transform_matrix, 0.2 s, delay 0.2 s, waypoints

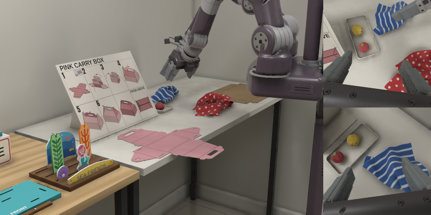R 576 -292 129, 46 34 -82, 60 -80 0, 94. L 463 -109 172, 47 -46 -75, -70 -71 0, 94. Base. Camera -81 1685 561, 31 -91 -27, -95 -33 0
right matrix: 0.655 0.601 0.459 0.576 0.494 -0.799 0.341 -0.292 0.572 0.003 -0.820 0.129; gripper: 0.094
left matrix: 0.533 -0.701 0.473 0.463 -0.529 -0.713 -0.461 -0.109 0.660 -0.005 -0.751 0.172; gripper: 0.094
base: 0.000 0.000 0.000

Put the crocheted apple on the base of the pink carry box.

right matrix: 0.655 0.598 0.461 0.575 0.495 -0.801 0.336 -0.292 0.570 0.008 -0.821 0.129
left matrix: 0.532 -0.701 0.474 0.463 -0.528 -0.713 -0.462 -0.109 0.662 -0.005 -0.750 0.172
base: 0.023 -0.037 0.057
